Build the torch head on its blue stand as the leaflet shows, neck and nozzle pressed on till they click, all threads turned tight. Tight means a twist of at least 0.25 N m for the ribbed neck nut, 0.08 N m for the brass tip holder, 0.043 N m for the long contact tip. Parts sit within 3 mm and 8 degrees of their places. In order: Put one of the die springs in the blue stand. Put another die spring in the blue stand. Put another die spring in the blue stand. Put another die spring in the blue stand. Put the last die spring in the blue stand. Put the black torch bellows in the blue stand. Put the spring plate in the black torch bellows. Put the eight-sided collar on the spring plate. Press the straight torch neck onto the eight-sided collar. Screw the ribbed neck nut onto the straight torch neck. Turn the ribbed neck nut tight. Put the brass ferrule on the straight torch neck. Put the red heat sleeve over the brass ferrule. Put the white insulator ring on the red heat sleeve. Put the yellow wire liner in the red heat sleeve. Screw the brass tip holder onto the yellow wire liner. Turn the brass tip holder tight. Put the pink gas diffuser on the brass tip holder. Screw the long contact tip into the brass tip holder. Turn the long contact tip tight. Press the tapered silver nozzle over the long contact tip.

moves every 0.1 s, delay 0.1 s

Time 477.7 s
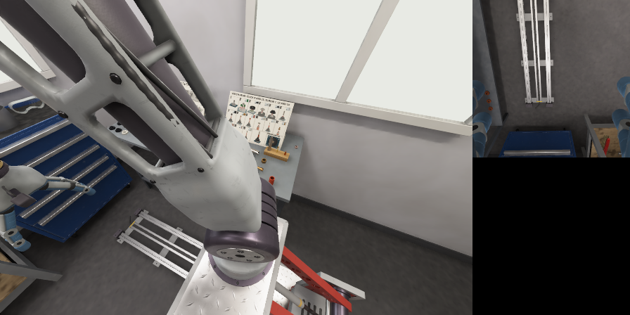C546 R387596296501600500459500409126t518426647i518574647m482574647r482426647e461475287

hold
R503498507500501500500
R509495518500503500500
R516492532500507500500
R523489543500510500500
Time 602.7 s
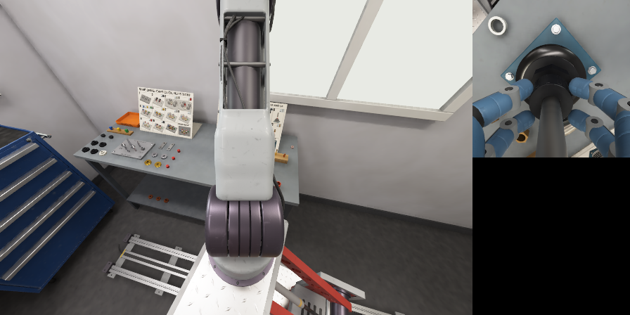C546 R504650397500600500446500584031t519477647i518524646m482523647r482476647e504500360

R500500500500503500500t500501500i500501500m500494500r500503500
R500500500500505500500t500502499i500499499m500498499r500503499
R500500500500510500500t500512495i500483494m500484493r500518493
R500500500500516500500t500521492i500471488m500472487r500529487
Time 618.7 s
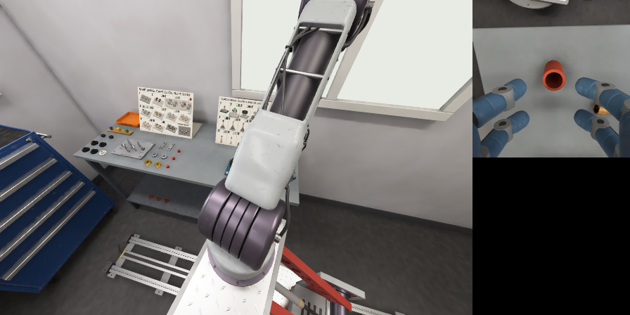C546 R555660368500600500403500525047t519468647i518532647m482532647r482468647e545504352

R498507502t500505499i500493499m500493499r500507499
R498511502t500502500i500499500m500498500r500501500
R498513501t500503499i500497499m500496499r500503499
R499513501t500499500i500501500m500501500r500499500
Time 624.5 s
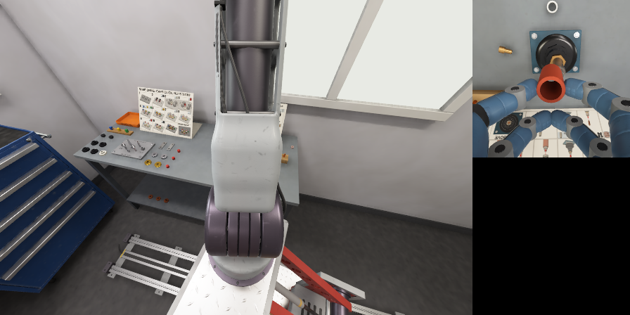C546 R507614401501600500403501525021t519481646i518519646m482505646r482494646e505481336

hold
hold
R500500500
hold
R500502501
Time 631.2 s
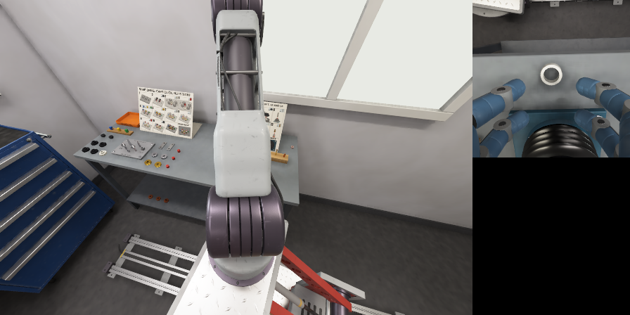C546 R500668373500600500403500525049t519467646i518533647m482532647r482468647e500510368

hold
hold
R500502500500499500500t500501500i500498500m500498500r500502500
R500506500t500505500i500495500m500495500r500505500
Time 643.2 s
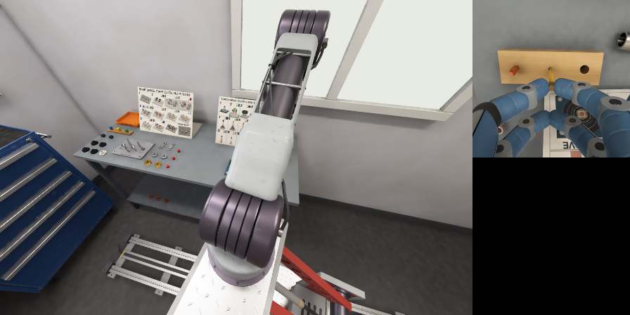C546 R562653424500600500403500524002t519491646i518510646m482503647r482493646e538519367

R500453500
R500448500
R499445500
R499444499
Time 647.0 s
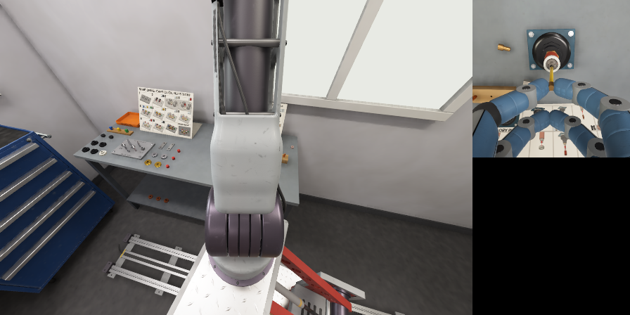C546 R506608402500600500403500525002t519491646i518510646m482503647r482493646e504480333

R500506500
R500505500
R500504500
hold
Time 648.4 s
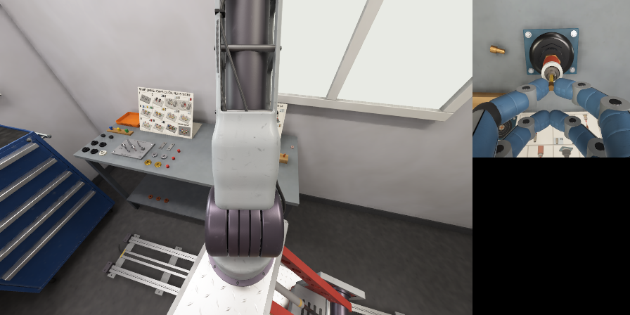C546 R506621402500600499403500524002t519491646i518510646m482503647r482493646e504485342

R500510500
R500505500
hold
hold
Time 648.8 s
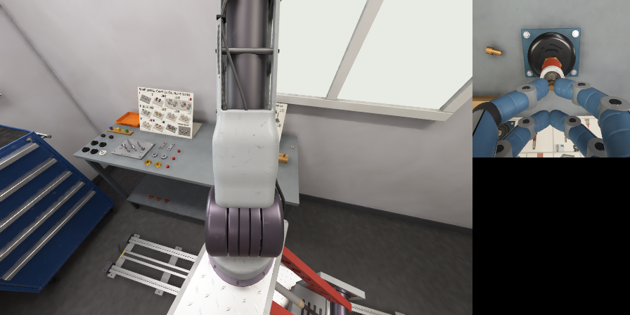C546 R506626402500600500403500524002t519491646i518510646m482503647r482493646e504487345

R500500500500501500500t500508496i500488495m500487493r500512494
Rt500503499i500496498m500496498r500504498
R500500500500501500500t500499500i500501500m500501500r500499500
R500500500500501500500
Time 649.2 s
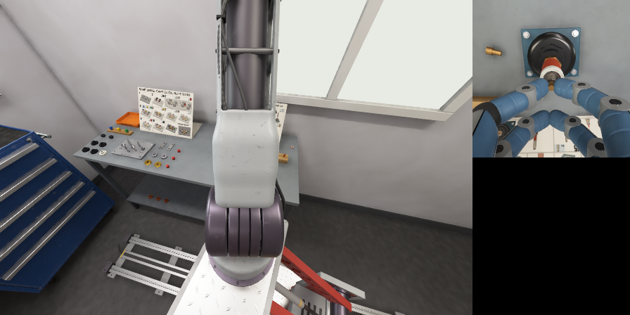C546 R506626402500600500403500525003t519491646i518510646m482504647r482492646e504487345

R500500500500501500500t500499500
R500500500500502500500i500501500m500501500r500499500
R500499500t500497500i500503500m500503500r500497500
R500496500500501500500t500493500i500507500m500508500r500493500
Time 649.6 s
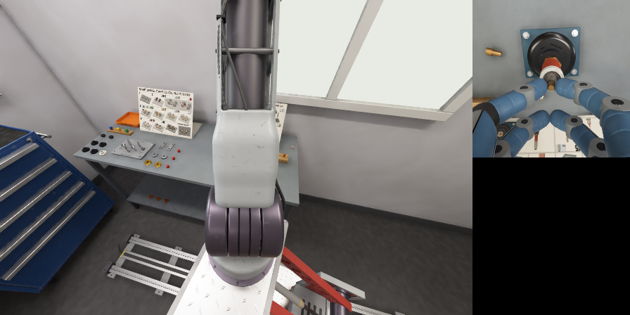C546 R506626402500600500404500527006t519489647i518512646m482506647r482490647e504487345

R504488498500501500500t500491500i500509500m500514500r500490500
R511481495500505500500t500490500i500511500m500515500r500489500
R526487487500517500500t500489500i500512500m500514500r500489500
R540500481500530500500i500508500m500510500r500491500
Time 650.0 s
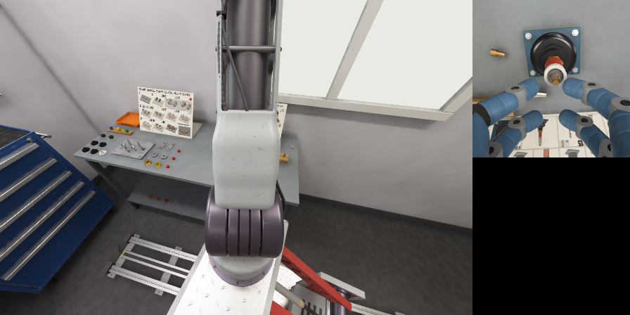C546 R508621401500600500405500531025t519480647i518521646m482518647r482481647e505485342

R544512479500538500500t500496500i500504500
R539519481500540500500i500500501
R532526484500541500500i500499500
R526532487500541500500
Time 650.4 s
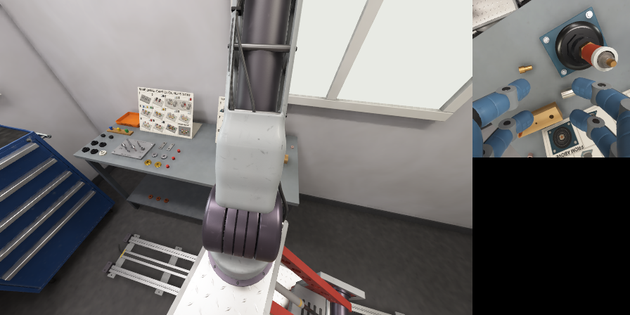C546 R524625393500600500431500572040t519472647i518528647m482527647r482473647e514484340

R519537491500541499500
R515540493500540499500
R511543494500540500500
R508544496500540500500
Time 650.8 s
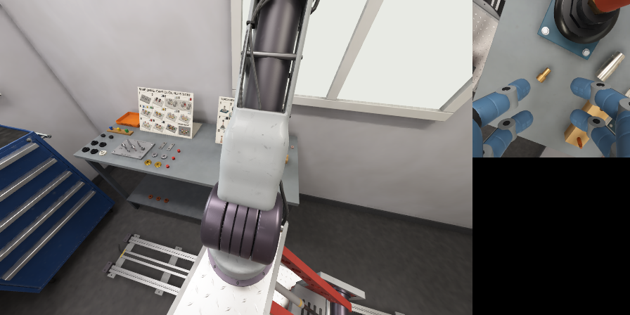C546 R533640388500600500484500599039t519472647i518527647m482528647r482472647e521491348

R505545498500538500500
R504544498500534500500
R503538499501526500500
R501528500501518500500
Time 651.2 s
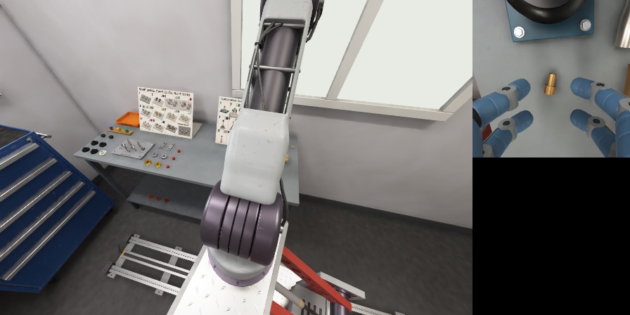C546 R535658387500600499537501593039t519472647i518527647m482528647r482472647e527505360

R500515500500509500500
hold
hold
hold
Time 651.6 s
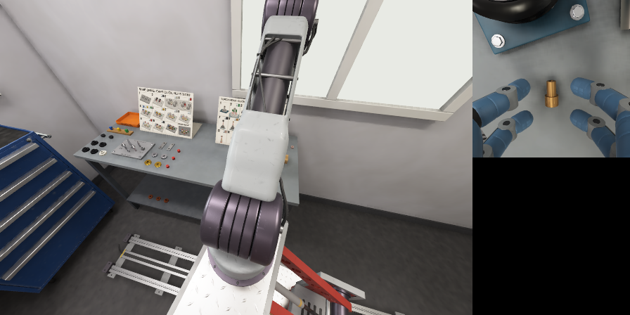C546 R536666387500600499552501585039t519472647i518527647m482528647r482472647e529511365

R500504500t500502500i500498500m500497500r500502500
R500508500500499500500t500505500i500495500m500494500r500505500
R500512500t500505500r500505500
R500514501t500505500i500495500m500494500r500505500
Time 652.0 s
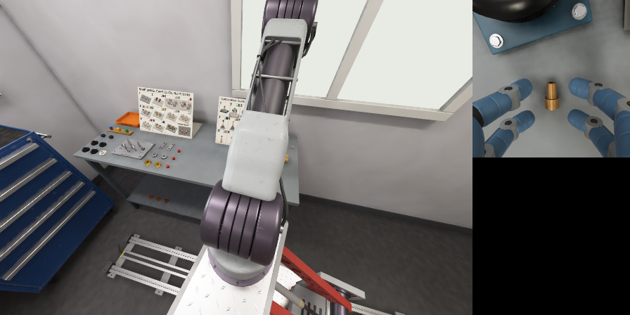C546 R536668387500600499551501586033t519476647i518524647m482524647r482475647e529512366

R500515501501499500500t500505500i500495500m500494500r500505500
R499514500t500505500i500495500m500494500r500505500
R500511499t500505500i500495500m500494500r500505500
R500508500t500505500i500495500m500494500r500505500
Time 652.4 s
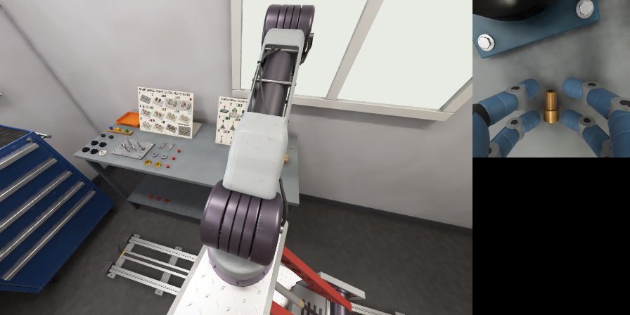C546 R536675387500600500550500586019t519483647i518518647m482516647r482482647e530519369

R500504500t500505500i500495500m500494500r500505500
R500502500500501500500t500505500i500495500m500499500r500501500
Rt500505500i500495500
R500501500500501500500t500505500i500495500
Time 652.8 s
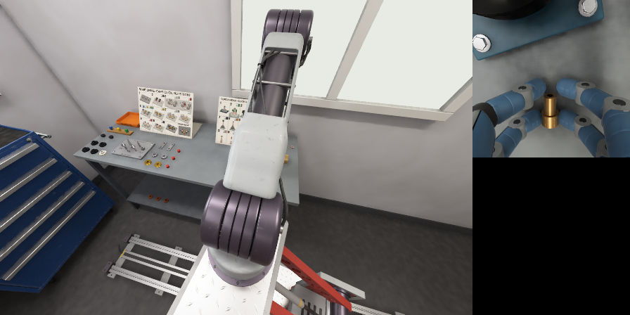C546 R536676387500600500551500586008t519488647i518513647m482514648r482482647e530519370

Rt500505500i500495500m500499499r500501499
Rt500505500i500495500
Rt500501499i500499499m500497499r500503499
Rt500503498i500495497m500492497r500508497
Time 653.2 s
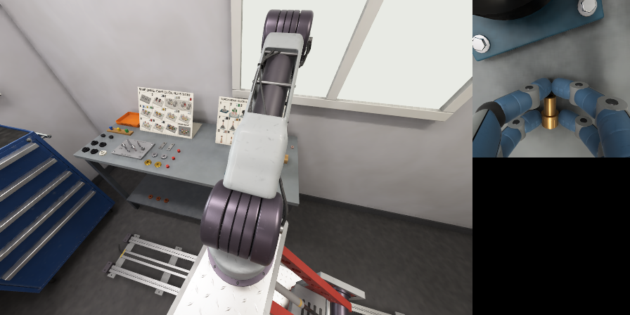C546 R536676387500600500552500586000t519494647i518508647m482514647r482482647e530520370

Rt500506496i500490494m500487495r500513495
Rt500509495i500486493m500483493r500517493
Rt500502499i500496499m500493498r500507498
Ri500497500m500494499r500506499
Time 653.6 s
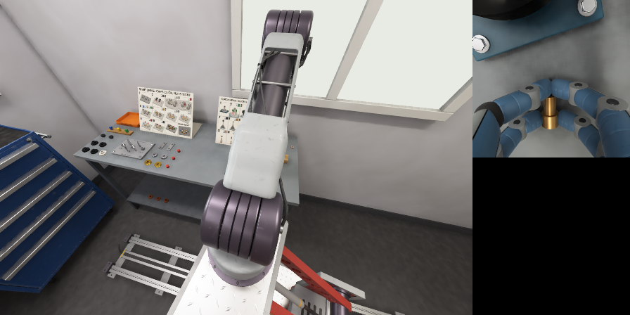C546 R536676387500600500552500586000t519495645i518506645m482513646r482484646e530520370

R500498500i500497499m500494498
R500488500t500501499
R499476500499500500500
R498461501498499502500i500497499
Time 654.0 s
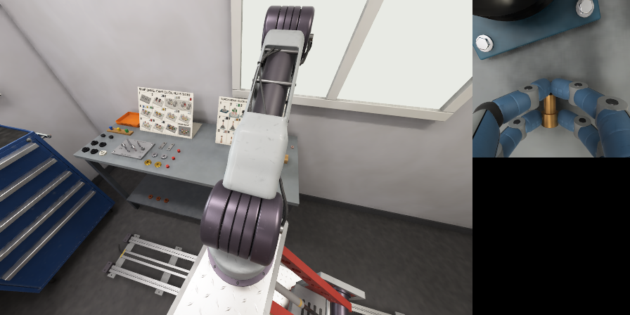C546 R536673387500600500552500586000t519493646i518507646m482513647r482483647e530518369

R496453502496497505500t500503500
R495452502495496511500
R493457504494496516500t500503499
R493464504496496519500
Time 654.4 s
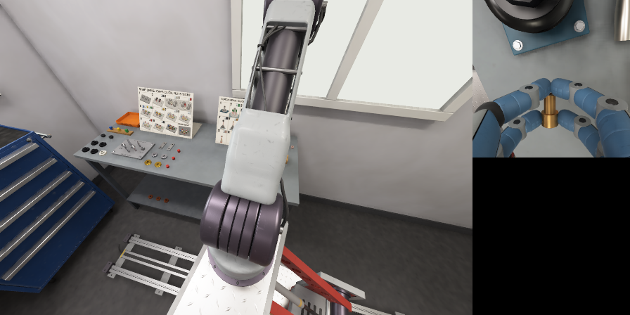C546 R534654388490599494548510587000t519494646i518507646m482513647r482483647e528504360

R492471504498497520500
R493477503500498521500
R493480503502498521500
R494483503504499520500
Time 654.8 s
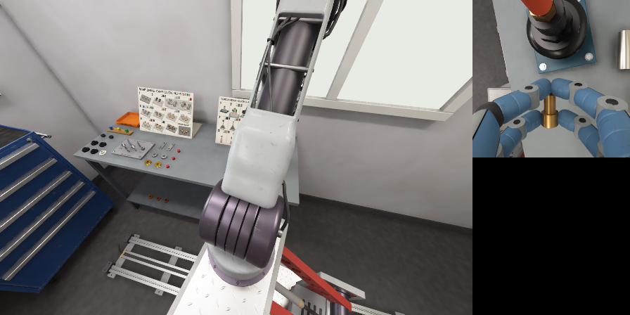C546 R530642389463592492539524589000t519494646i518507646m482513647r482483647e534500354

R493485503504499520500
R493486503505499520500
R493487503506500520500
R493488502507501519500
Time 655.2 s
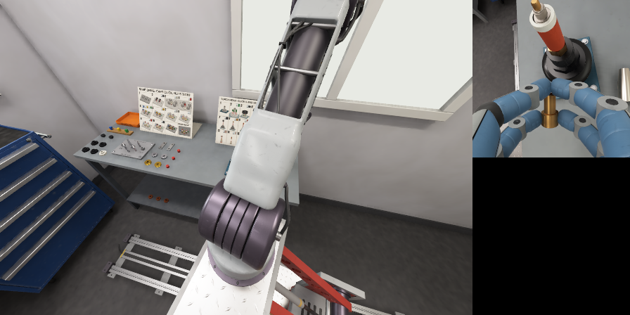C546 R526635390438579497531528591000t519494646i518507646m482513647r482483647e541502352

R492489502508501519500
R491489502508501519500
R491490503509502518500
R491491503509503518500
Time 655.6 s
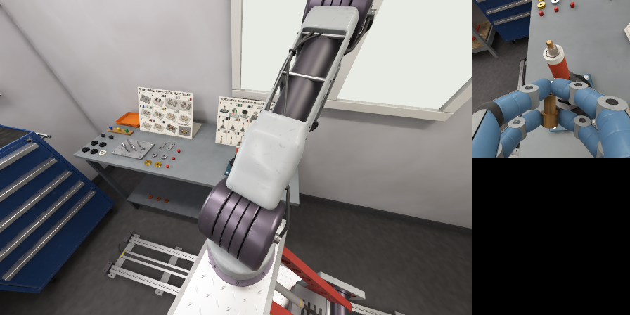C546 R522630392420559506525524594000t519494646i518507646m482513647r482483647e548507352

R490490502510503518500
R490491502510503518500
R490490503511504517500
R489490504511505516500
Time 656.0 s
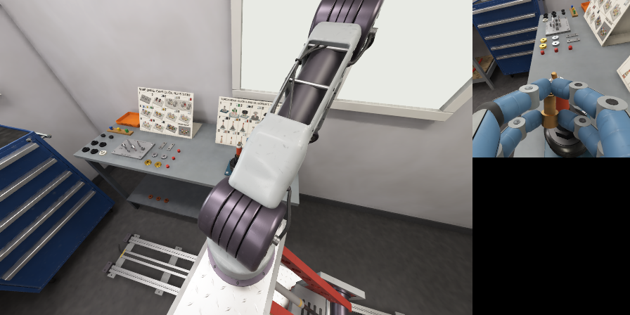C546 R517625393408536517524517595000t519494646i518507646m482513647r482483647e554513354

R487489503511506516500
R487489503512506516500
R486489503512506516500
R485490504511506514500
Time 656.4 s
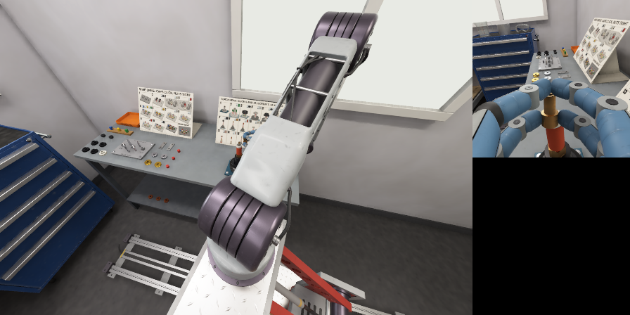C546 R511619396405507530531505595000t519494646i518507646m482513647r482483647e557522358

R485492504510506512500
R488499503507505509500
R493506502505504506500
R497506501502502504500
